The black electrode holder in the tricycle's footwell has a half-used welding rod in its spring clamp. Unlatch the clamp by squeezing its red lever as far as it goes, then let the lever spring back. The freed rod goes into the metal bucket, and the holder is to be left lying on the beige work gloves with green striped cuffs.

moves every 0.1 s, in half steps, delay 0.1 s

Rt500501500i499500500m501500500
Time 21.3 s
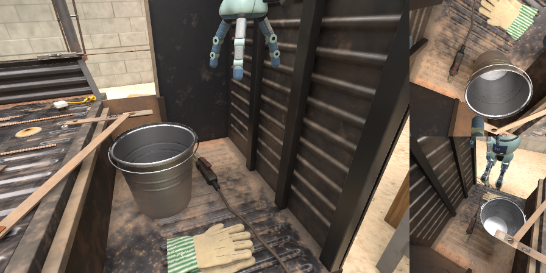C528 R519520371500600501404500471142t500418647i571541647m429541647e546421296

R496510508502500502500t500512500i490494500m510494500
R490528522504498504500
R485548540508496506500t500511499i491495499m509495499
R479564552512496510500t500507499i491495499m509495499
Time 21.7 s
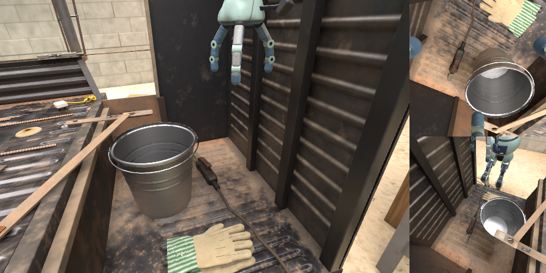C528 R517524374498600503405499470126t500429647i561535647m439535647e545422298

R475570558514496512500t500506500i490495500m510495500
R475572560514496512500t500505500i490494500m510494500
R475574562514496512500t500506500i489494500m511494500
R475576560516496512500t500507500i491495500m509495500
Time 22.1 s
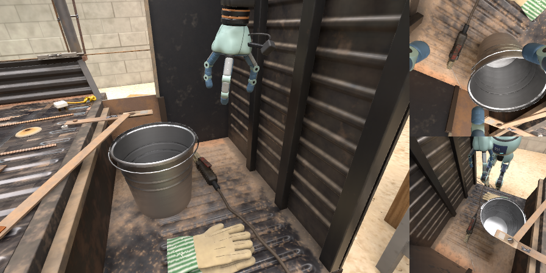C528 R512540387490599511406494467104t500437647i551529647m449529647e542432308

R475576560516496510500t500508500i496497500m504497500
R477576558514496510500t500508500i497498500m503498500
R477578556512496510500t500498500
R477580554512496510500t500505500i487492498m513492498
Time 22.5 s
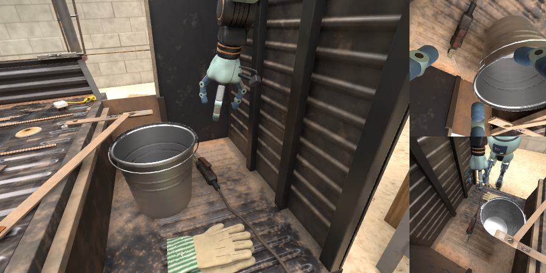C528 R506556400483596520407491463088t500446646i544525647m456525647e540445318

R481576546t500503500i499500500m501500500
R487564534t500505500i502501500m498501500
R490548522504500502500t500503500
R494536514
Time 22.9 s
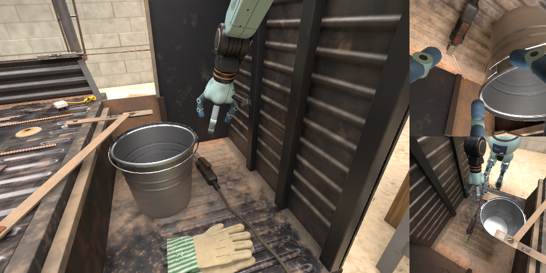C528 R502571409479595523408490461082t500449647i541524646m459524646e537460326

R496522508t500501500
hold
hold
R500500500
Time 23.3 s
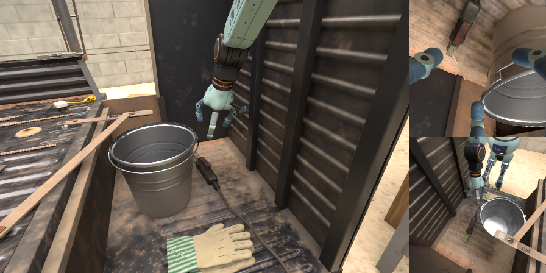C528 R502575411479595525409489461084t500450647i543525646m457525646e537465328

R500504500
R500516500e500516502
R500530500e500530502
R500544500e500542502
R500550500e498546506
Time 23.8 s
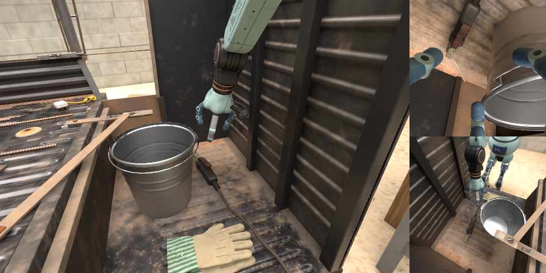C528 R502579411479595524408489461084t500450647i543525646m457525646e537468328

R500556500e498550506
R500554502e498548506
R500548502e498544506
R500546500e498540506
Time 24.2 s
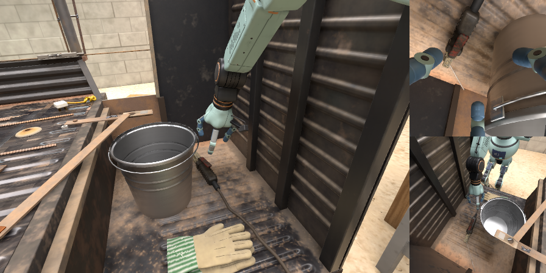C528 R501591411479595525408489461084t500450647i543525646m457525646e536479330

R500542500e498538506
R500540500e498536506
R500542500e498536506
R500542500e498536506
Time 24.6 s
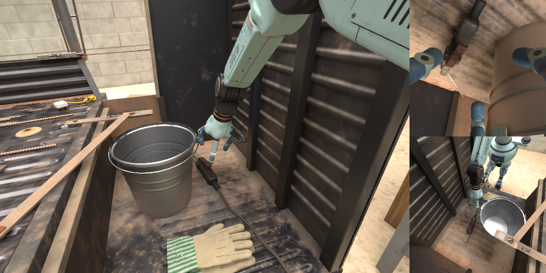C528 R501600411479594525409489461084t500450647i543525646m457525646e536487331

R500536500e498532504
R500528498e500524502
R500516498
hold
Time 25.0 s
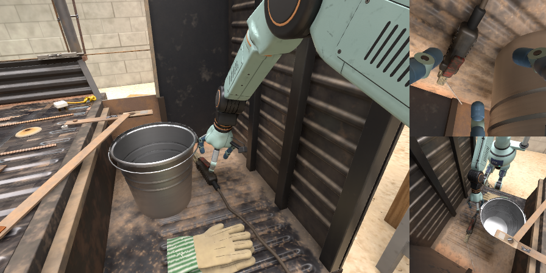C528 R502609411479595525408489461084t500450647i543525646m457525646e536494332

hold
hold
hold
hold
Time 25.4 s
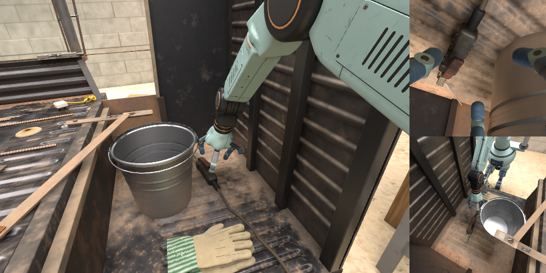C528 R501609411479595525409489461084t500450647i543525646m457525646e536494332

R496518512
R492536526
R487554540
R485564546
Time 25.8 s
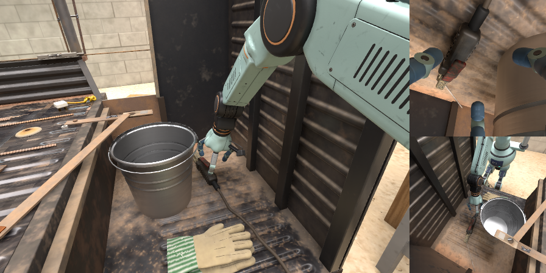C528 R500614414479595524409489461084t500450647i543525646m457525646e535499334

R483574544500500500500
R483576538
R484566528
R488554518
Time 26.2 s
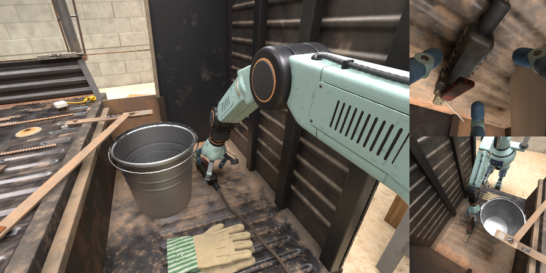C528 R497630423479595523409489461084t500450647i543525646m457525646e533521339

R490540510
R494530506
R496516504
hold
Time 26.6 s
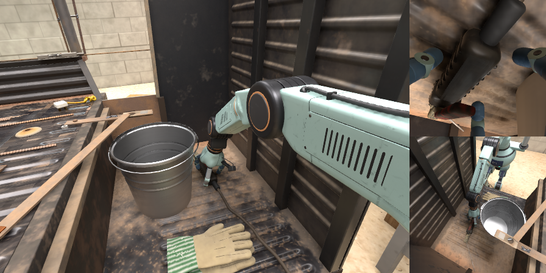C528 R495638425479595524408489461084t500450647i543525646m457525646e533534339

hold
hold
R500502500t500512500i490494500m510494500
R500506500
R500506500t500512500i490494500m510494500
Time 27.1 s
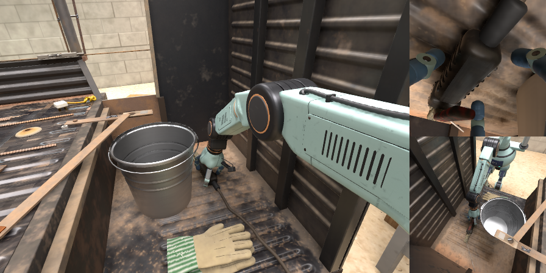C528 R495638425479595524408489461074t500456647i539523646m461523646e532535339

R500506500t500512500i490494500m510494500
R500508500t500499500i490494500m510494500
R500508500t500502499i498499499m503499499
R500510500t500512496i489493496m512492495
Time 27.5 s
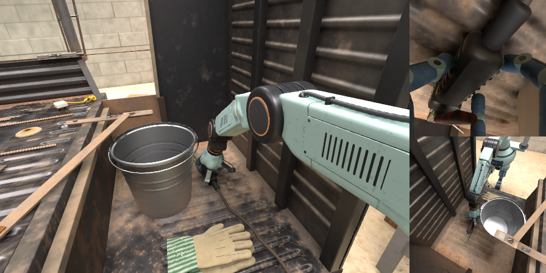C528 R495639426479595524408490461055t500462647i529517647m470518647e533536339

R500510500t500523492i481488491m520486490
R500510500t500526491i477485489m524483488
R500510498i481484489m520482489
Rt500527490i484482490m517480490
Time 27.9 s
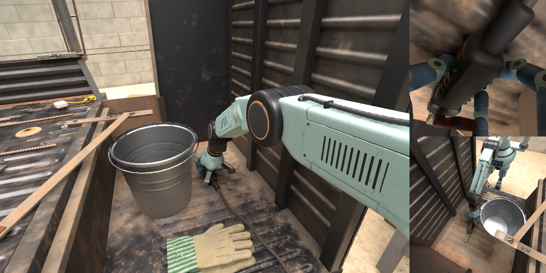C528 R495640426479595525408490461043t500465645i520517644m479518644e533538339

Rt500525492m514480491
Rt500525491i486481491m514479490
hold
Rt500526491i487481491m513479490
hold
R504508492496500500500i488480492m512478491
R510508486494500498500
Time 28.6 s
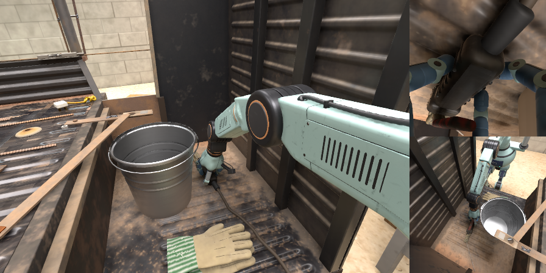C528 R495640426480595525408491461043t500465646i520516644m479517644e532538339

R520508474492502496500i489480492m511478491
R531508461488502494500
R543508445484502490500i490480491m510478491
R551508433480502486500
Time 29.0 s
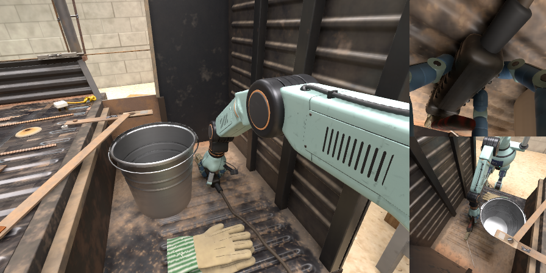C528 R499640421483596521408492462043t500464646i520515644m479516644e533532339

R557508427478502482500i491480492m508478493
R559508427476502482500
R559508427478502486500t500528490i491480492m505479495
R559506425480502488500
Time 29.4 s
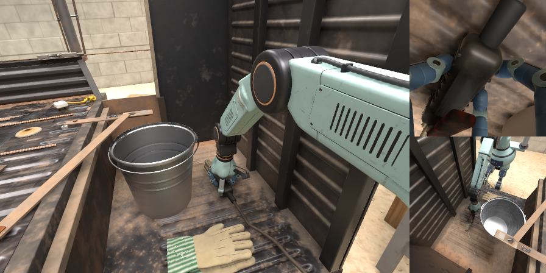C528 R510641407494599509407498463042t500463646i521514645m481515642e534521339

R559506423486504490500i492480492m502479496
R559506425
R561506423492504498500t500529489i493480491m501480496
R561504421
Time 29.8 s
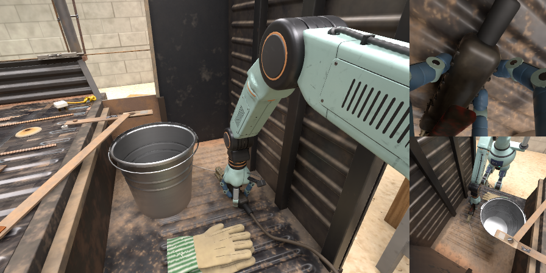C528 R522641392500600503407501463041t500462647i521513645m482514642e537511338

R561504421494506498500
R559504423
R551504437m500481497
R539504449496504500500
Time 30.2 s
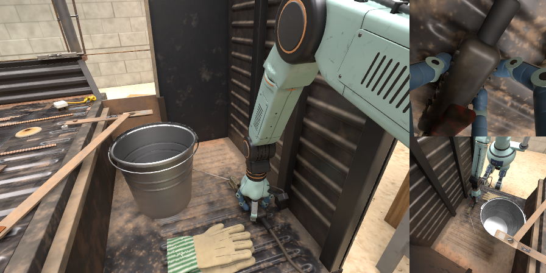C528 R534641377500600502406500465041t500461647i521512644m482513642e542501336

R529504464
R520504474
R512504484
hold
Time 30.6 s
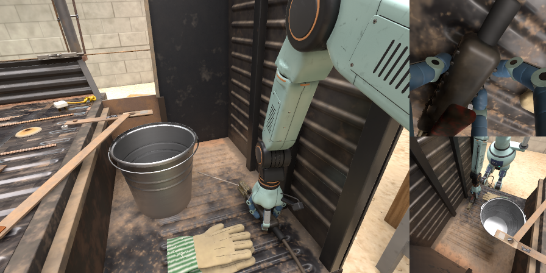C528 R540641369500600502406500467041t500461647i521513644m482513643e545498336

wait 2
R502502496t500516496i494492497m501492499
R502500496t500501500i499500500m501500500
R502498498t500498500i502501500m498501500
R502496498t500496500i505501500m496501500
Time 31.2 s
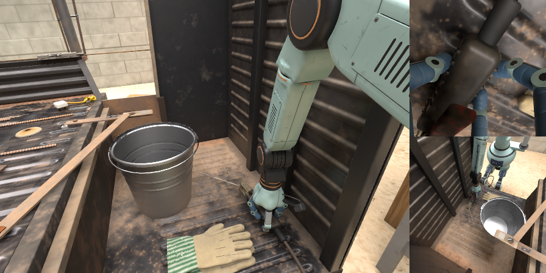C528 R541641369500600501406500467042t500461647i520514645m482514643e545497336

R502494500t500490500i516507501m484507502
R500488500t500486500i523510501m477510503
R500476502t500493500m478509503
R500462500t500501499i509504500m489504501
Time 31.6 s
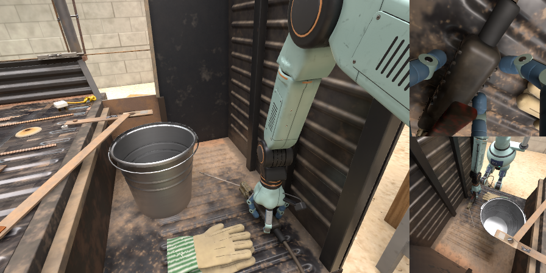C528 R541639368500600500406500467066t500451647i533520646m469520645e545496335

R498438502498502500500
R494422506498506500500t500503500i499500501
R486430516496518498500
R476452524492530498500
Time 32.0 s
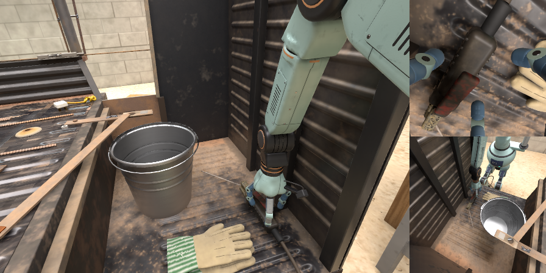C528 R541627369500600500405500469081t500452646i542524646m458524646e546486331

R472476528492536500500
R470490530492536500500
R470496530492536500500
R470500530492536500500
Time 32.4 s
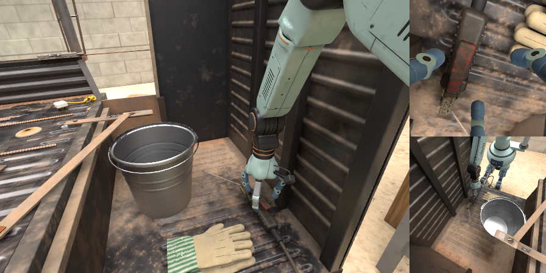C528 R535620374500600494400499493080t500452647i541524647m459524646e544486330

R472500528492536500500
R472500528492536500500
R472498530492534500500
R472500530492534500500
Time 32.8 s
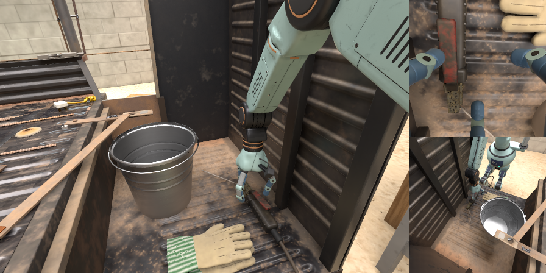C528 R529620381498599488402500521080t500452647i541524647m459524646e542492332

R472500528492536500500
R472500528494536500500
R476500524494530500500
R482500520496524502500
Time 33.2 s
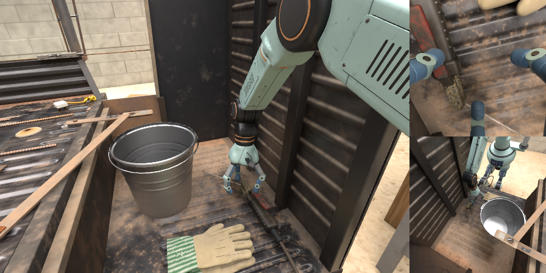C528 R524619386495599484410502543080t500452647i541524647m459524646e541498335

R486500514496518502500
R492500510498512500500
hold
R498500502
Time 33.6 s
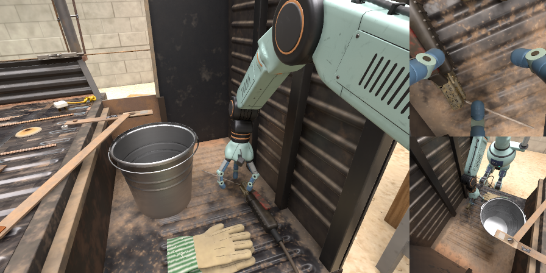C528 R520619390491598481419504558080t500452647i541524647m459524646e540503336

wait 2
Rm500500501
Rt500490501i508505501m492505502
Rt500468498i527515498m473515499
Rt500451489i544525489m460523490
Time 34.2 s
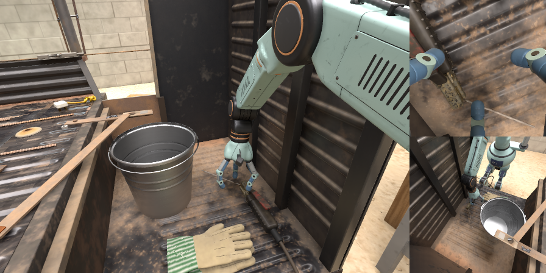C528 R519619390491598482419504559083t500450647i543525647m457525647e540503336

Rt500451480i544525482m458525483
Ri531518482m468518482
Rt500485489
Rt500492493
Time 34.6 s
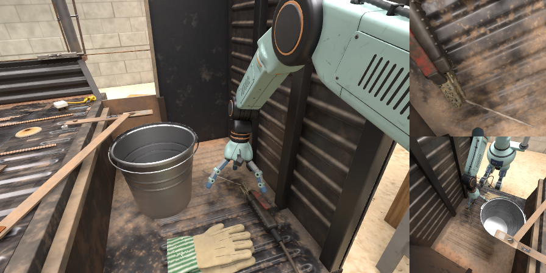C528 R519619390491598482419504559142t500400635i590552634m412551635e540503336

Rt500493494
Rt500499497
hold
R500510502498502500500
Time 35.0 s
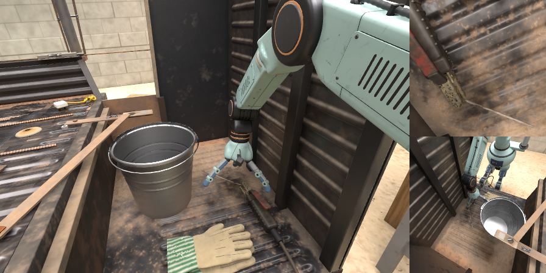C528 R519619390491598482419504559142t500391627i595555629m404555629e540503336

R502522504496504500500
R502530506496506498500
R502534506498508498500t500498499
R500536504496508498500
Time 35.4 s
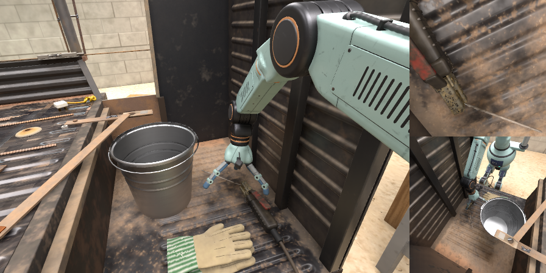C528 R520624391491598480421506561142t500393628i596555629m404555629e540507338

R500534506496506498500
R500530504500504500500
R500528500
R500528500502500502500
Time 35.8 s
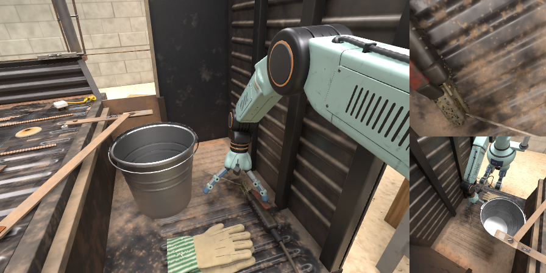C528 R520631392491597479424507564142t500391627i596555629m404555629e540515340

R500530500
R500534500504500502500
R502544500t500501501
R500544500510498508500t500502501
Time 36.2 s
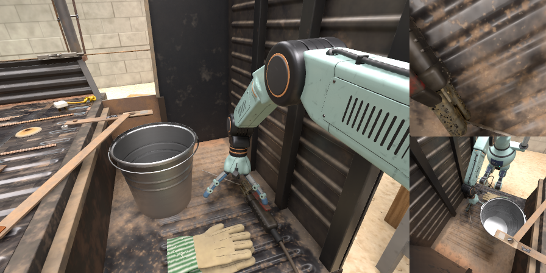C528 R520635392494597478424510565142t500389626i596555629m404555629e540520340

R500542502
R500540504512496514500t500504502
R498538504
R496532506512496516500t500505502
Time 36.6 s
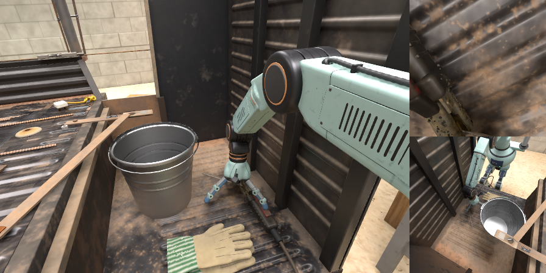C528 R520640391496598479426511566142t500389626i596555629m404555629e539523340

R496528506512494516500
R492528502512488518500t500506503
R488526498512482520500
R484526494512478520500
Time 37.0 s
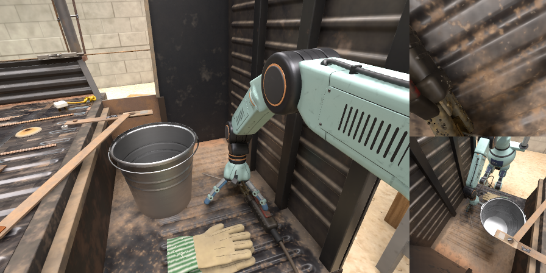C528 R520640391498598479425512565142t500389626i596555629m404555629e539524340

R482526492510474520500t500506503
R482526488510470522500
R482526488510470522500t500507503
R484526488510472522500
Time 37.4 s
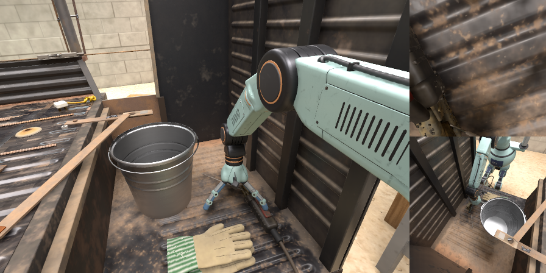C528 R518640388500598478416512553142t500390626i596555629m404555629e536522340

R486526490508474522500
R488526494508478522500t500507503
R488526498508482522500
R490526502
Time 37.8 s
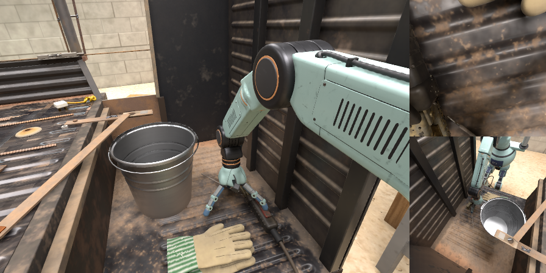C528 R517640385504598478411513543142t500391626i596555629m404555629e534520339

hold
Rt500506503
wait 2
R494516502504494524500
R494504502502494522500t500506504
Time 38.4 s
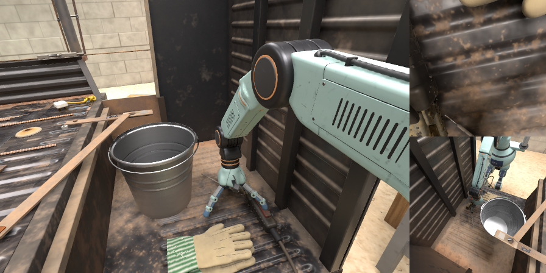C528 R517640385504598479410513541142t500391627i596555629m404555629e534520339

R494492502502494520500
R494486500502494518500
R496482498
R498478496
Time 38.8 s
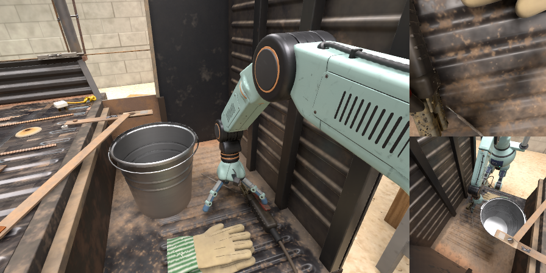C528 R516635386503597477409512539142t500392627i596555629m404555629e534517338

R498472494504500518500
R498458498506502516500
R500450500508502512500t500500501
R500456500t500496498
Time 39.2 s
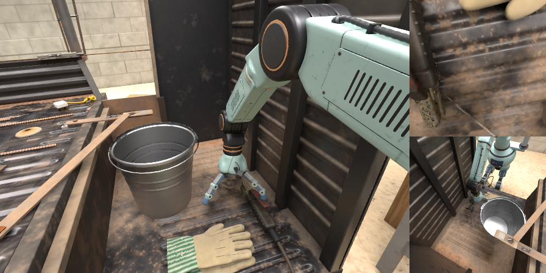C528 R516627385497598480408505539142t500397630i596555629m404555629e536508337

R500474500502500504500t500495497
R500492502502500502500
hold
R500500500t500499499
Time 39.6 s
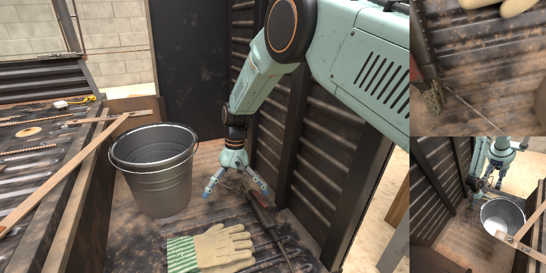C528 R516622386494598482408501539142t500392628i596555629m404555629e537502335

hold
Rt500503503i497498503m504499503
Rt500512511i489494510m511494510
Rt500521516i481489515m519489515
Rt500523516i479488515m521488515
Ri484491510m516491510
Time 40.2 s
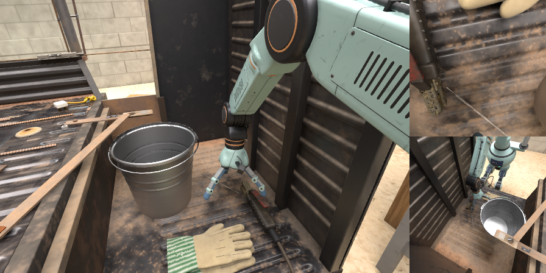C528 R516622386494598482408501539142t500402637i587550637m413550637e537501335

hold
hold
hold
R500500504500492500500t500506500i494497500m506497500
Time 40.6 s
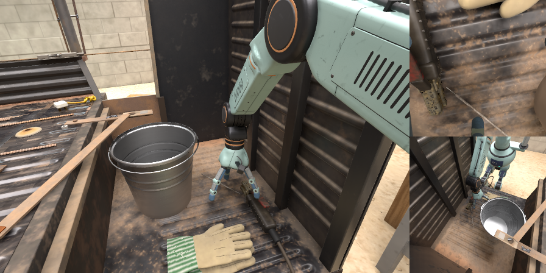C528 R516622386494598482408501539142t500418647i572541646m428541646e537502335

R498502510502484500500t500512500i489494500m511494500
R498502516504474502500i490494500m510494500
R498502520506468502500t500509500i490494500m510494500
R498502520508466502500t500506500i490494500m510494500
